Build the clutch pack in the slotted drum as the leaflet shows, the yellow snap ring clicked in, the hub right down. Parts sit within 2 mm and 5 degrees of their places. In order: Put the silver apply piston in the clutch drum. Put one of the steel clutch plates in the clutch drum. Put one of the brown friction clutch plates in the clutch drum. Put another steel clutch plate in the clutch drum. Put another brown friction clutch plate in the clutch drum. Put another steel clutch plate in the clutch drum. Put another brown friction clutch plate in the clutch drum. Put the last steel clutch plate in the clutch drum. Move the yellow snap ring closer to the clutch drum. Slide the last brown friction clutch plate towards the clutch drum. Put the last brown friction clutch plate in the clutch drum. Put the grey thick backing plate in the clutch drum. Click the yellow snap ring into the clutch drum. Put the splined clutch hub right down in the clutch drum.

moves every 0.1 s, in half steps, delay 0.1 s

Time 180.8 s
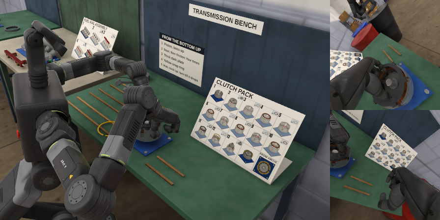C533 R498655451500600501581500559020t517522607i517571608m506544574r490541566l479539560e453643372 L479684515501600498442502582045t503499624i516418626m506460564r490463559l479462554e418651597

L496504502495490497500
L496508502496492499500
L497510501496494499500
L499512502498498499500
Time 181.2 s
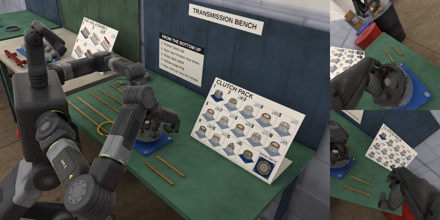C533 R498655451500600501581500559020t517522607i517571608m506544574r490541566l479539560e453643372 L478687515502600495438505578045t503499624i516418626m506460564r490463559l479462554e417653599

L499510502
L499510502
L497508501
L496504502
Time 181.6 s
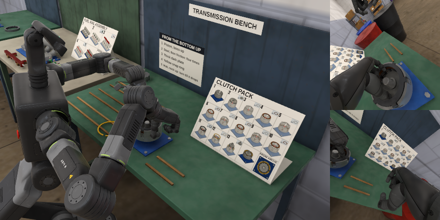C533 R498655451500600501581500559020t517522607i517571608m506544574r490541566l479539560e453643372 L479689516502600495438505578045t503499624i516418626m506460564r490463559l479462554e417655599

L496500502
hold
hold
L497496501t512502500i499503499m500497510r500497507l500499505
Lt512496500
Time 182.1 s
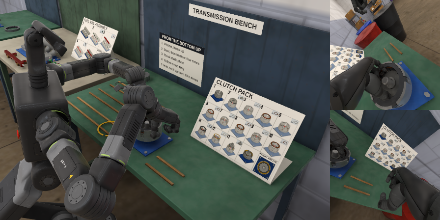C533 R498655451500600501581500559020t517522607i517571608m506544574r490541566l479539560e453643372 L478690516502600495438505578045t503499624i516418626m506460564r490463559l479462555e416655599

Lt511495500
L496498499t506491500i500505500
Lt505490500
Lt504489500
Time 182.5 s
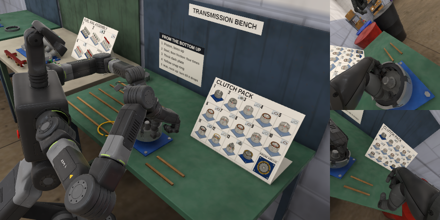C533 R498655451500600501581500559020t517522607i517571608m506544574r490541566l479539560e453643372 L479690516502600495438506578039t513494624i515423625m506457574r490460566l479461559e416655599

L497500501t501500500
Lt501482498i502520496m501500499r500500499l500500499
Lt500499500i499500500m501500500r500500501l501500500
Lt500496500l500500501
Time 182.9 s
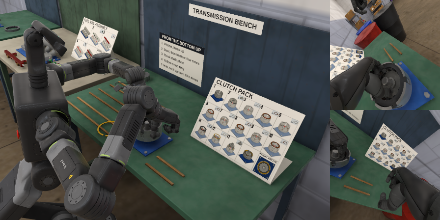C533 R498655451500600501581500559020t517522607i517571608m506544574r490541566l479539560e453643372 L478690515502600495438505578021t515482624i516434624m506457574r490460565l479461559e416655599

L497492501l500500501
L496482502i500496500
L485470507
L468462514500502500500
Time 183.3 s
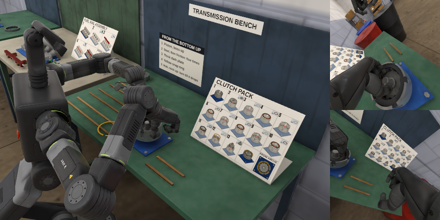C533 R498655451500600501581500559020t517522607i517571608m506544574r490541566l479539560e453643372 L478688516502600495438505578027t515483624i515424625m507457574r490460566l479461560e416654599

L444466525502504501500e470476530
L422478536503506499500e452482542
L406494542504506501500e436494550
L399500544503506502500e427500549
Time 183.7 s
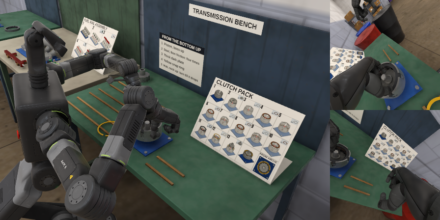C533 R498655451500600501581500559020t517522607i517571608m506544574r490541566l479539560e453643372 L466682521503600496440505580027t515482624i515424625m507457574r490460566l479461560e406651608

L400512543503508502500e421506547
L406528542503508502500
L411546538503508502500
L419556536502508504500
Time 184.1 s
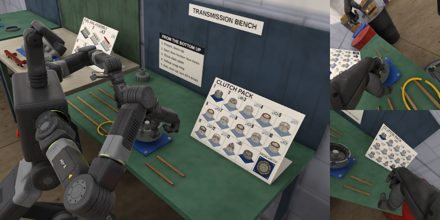C533 R498655451500600501581500559020t517522607i517571608m506544574r490541566l479539560e453643372 L446686530502600499444502583027t515482624i515424625m507457574r490460566l479461560e390653616

L432558531502506504500
L450556524502504501500
L466544513
L483532507502502501500
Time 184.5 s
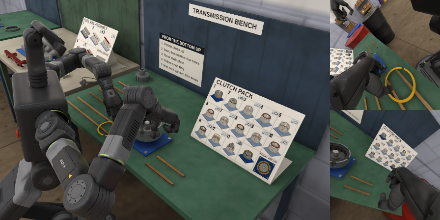C533 R498655451500600501581500559020t517522607i517571608m506544574r490541566l479539560e453643371 L434698535501600500447501585027t515482624i515424625m507457574r490460566l479461560e377659620

L495518504
hold
hold
hold
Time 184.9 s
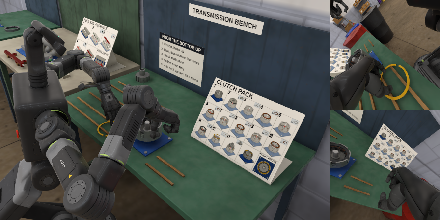C533 R498655451500600501581500559020t517522607i517571608m506544574r490541566l479539560e453643372 L432701536500600500448500585027t515482624i515424625m507457574r490460566l479461560e376660620

hold
hold
hold
L500500500
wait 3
Lt500505500i500494500
Lt500509500i500490500
hold
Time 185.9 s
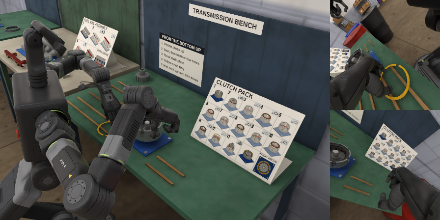C533 R498655451500600501581500559020t517522607i517571608m506544574r490541566l479539560e453643372 L433702535500600500448500585033t515486624i515419625m507457574r490460566l479461560e376660620

hold
Li500499500
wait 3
L500502500500496500500
L499508497500494500500
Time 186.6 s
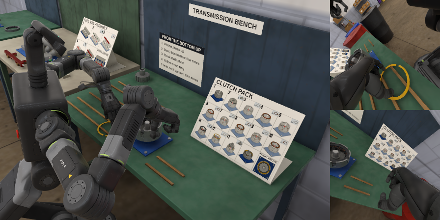C533 R498655451500600501581500559020t517522607i517571608m506544574r490541566l479539560e453643372 L433702535500600500448500585041t515492624i515415625m507457574r490460566l479461560e377660620

L499518494500490500500
L497524493498486499500
L496530495498488499500
L498532496500492500500
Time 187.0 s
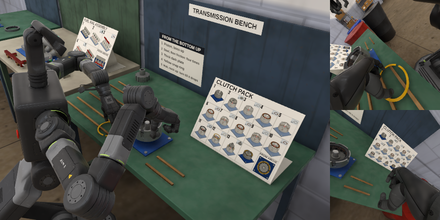C533 R498655451500600501581500559020t517522607i517571608m506544574r490541566l479539560e453643372 L433706534500600500441500581041t515492624i515415625m507457574r490460566l479461560e376663619

L498528499
L500518500
L501508503
L499502502
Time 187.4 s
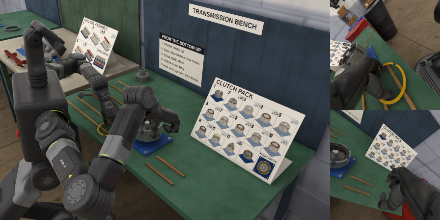C533 R498655451500600501581500559020t517522607i517571608m506544574r490541566l479539560e453643372 L432711534500600500439500579041t515492624i515415625m507457574r490460566l479461560e376665619

hold
hold
Lt497516500i505494501m499503490r500503492l501501494
Lt496518499i506481498
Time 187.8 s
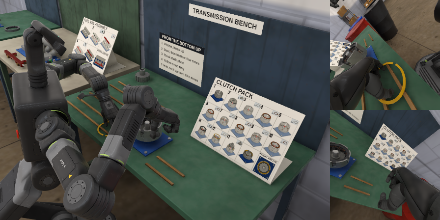C533 R498655451500600501581500559020t517522607i517571608m506544574r490541566l479539560e453643372 L432711534500600500439500579044t514495625i516414625m507458572r491460565l479461559e376665619

Lt497516498i506481497
Lt498510497i504479495
Lt497518494i505479495
Lt495525490i504479494
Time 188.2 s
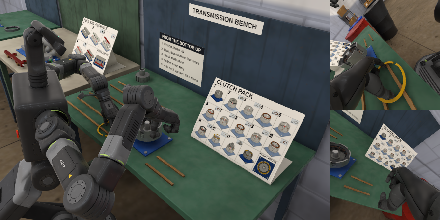C533 R498655451500600501581500559020t517522607i517571608m506544574r490541566l479539560e453643372 L432711534500600501439499579051t513499625i521406626m506460564r491463559l479462554e376665619

Li504479494
Lt494525491i502479494
Lt489523490i500478494
Lt489526489i499478494
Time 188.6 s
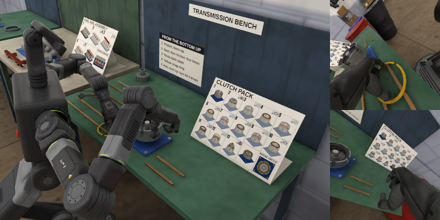C533 R498655451500600501581500559020t517522607i517571608m506544574r490541566l479539560e453643372 L432711534500600500439500579052t510501625i522409626m506460564r491463559l479462554e376665619

hold
hold
L499490502e502486504
L502478501498498499500e503484502
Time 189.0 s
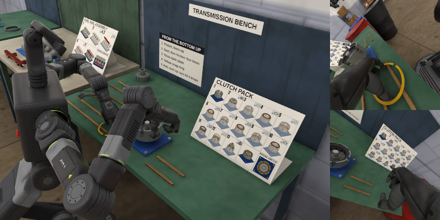C533 R498655451500600501581500559020t517522607i517571608m506544574r490541566l479539560e453643372 L432711534500600500439500579052t504503624i519411626m506460564r491463559l479462554e376664619

L508458498498492499500e512480501
L516442494500486500500
L524436490500476500500
L532434488500468500500
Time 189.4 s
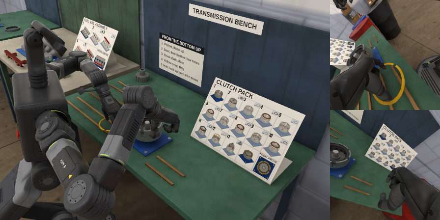C533 R498655451500600501581500559020t517522607i517571608m506544574r490541566l479539560e453643372 L435700533500600500432500573052t504503624i519411626m506460564r491463559l479462554e381660619

L538434487500464500500
L541434487500462500500
L542440485500462500500
L546448483500462500500
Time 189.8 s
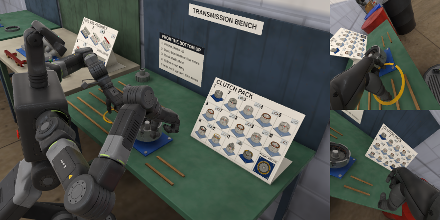C533 R498655451500600501581500559020t517522607i517571608m506544574r490541566l479539560e453643372 L444688530500600500415500553052t504503624i519411626m506460564r491463559l479462554e393653615

L554462482500462500500
L561476479500462500500e569470460
L566486478500462500500
L570492476501462498500
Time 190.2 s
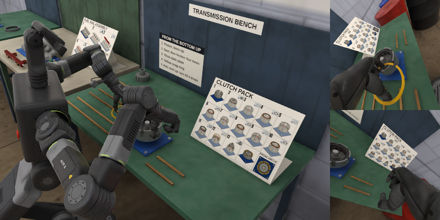C533 R498655451500600501581500559020t517522607i517571608m506544574r490541566l479539560e453643372 L456682525499600500404499528052t504503624i519411626m506460564r491463559l479462554e407647607

L570496476501462498500
L569496475501462498500
L565496477500464500500
L558496479501468498500
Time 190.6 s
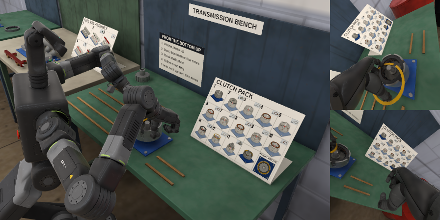C533 R498655451500600501581500559020t517522607i517571608m506544574r490541566l479539560e453643372 L471682520499600500400499502052t504503624i519411626m506460564r491463559l479462554e420645595

L547500484501474498500
L538504487501480498500
L522510493500488500500
L509512497500494500500
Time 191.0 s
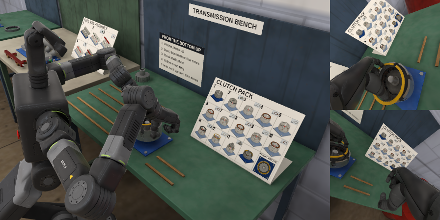C533 R498655451500600501581500559020t517522607i517571608m506544574r490541566l479539560e453643372 L479683517499600500401499487052t504503624i519411626m506460564r491463559l479462554e426644588

L502508501
hold
L497498501499500497500
hold
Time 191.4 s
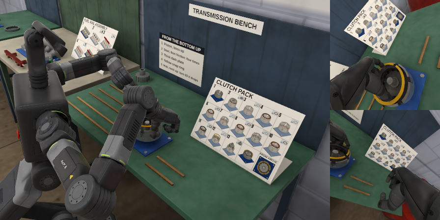C533 R498655451500600501581500559020t517522607i517571608m506544574r490541566l479539560e453643372 L480684517500600500401500486052t504503624i519411626m506460564r491463559l479462554e426645587

hold
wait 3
L496498502
hold
hold
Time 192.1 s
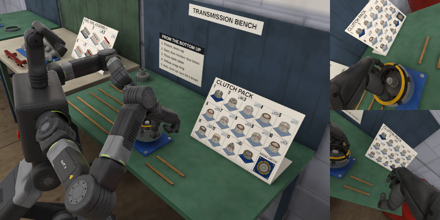C533 R498655451500600501581500559020t517522607i517571608m506544574r490541566l479539560e453643372 L480684517500600500401500486052t504503624i519411626m506460564r491463559l479462554e426645588

hold
L498504499497498501500
L498512496497496501500
L499516497
L498516499498498499500e500504500
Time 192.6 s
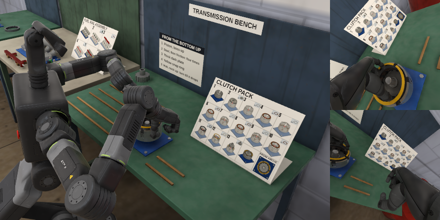C533 R498655451500600501581500559020t517522607i517571608m506544574r490541566l479539560e453643372 L480686516500600499401500484052t504503624i519411626m506460564r491463559l479462554e427647587

L497512501
L496508502
hold
hold
